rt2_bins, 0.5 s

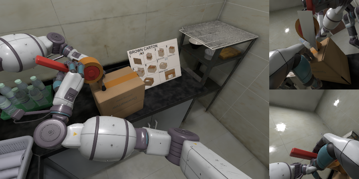R 547 319 395, 83 56 -4, 50 -72 49, 18, tips 20 38 153, 29 73 154, 6 81 154. L 712 295 222, 8 -40 -91, 34 87 -35, 91, tips 21 -3 153, 30 -114 154, 6 -113 154. Base. Head 6 46. Camera 158 8 703, 70 7 -72, 10 -100 0

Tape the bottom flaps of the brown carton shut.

0 105 158 116 96 104 130 249 128 128 128 128 128 128 128 128 128 128 128 128 128 128 128 94 128 128 128 129 129 128 128 128 128 128 128 128 128 128
